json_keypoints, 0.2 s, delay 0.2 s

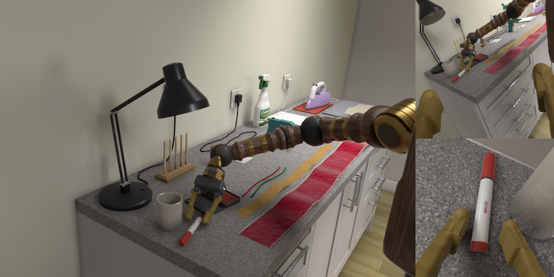R 418 -532 19, 58 50 -64, 65 -76 0, 36. L 397 74 241, -27 -96 -7, -96 27 -3, 100. Camera 815 308 602, -42 -84 -35, -90 43 5
{"right": {"points": [348.2, -592.1, 95.1, 400.0, -510.5, 18.7, 436.3, -552.6, 18.6]}, "left": {"points": [429.2, 189.7, 248.9, 339.1, 90.7, 239.2, 454.6, 58.1, 242.7]}}

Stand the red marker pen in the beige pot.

{"right": {"points": [348.0, -593.4, 92.9, 410.8, -524.9, 16.3, 424.8, -541.0, 16.3]}, "left": {"points": [429.6, 189.2, 248.9, 339.6, 90.1, 239.1, 455.1, 57.6, 242.5]}}
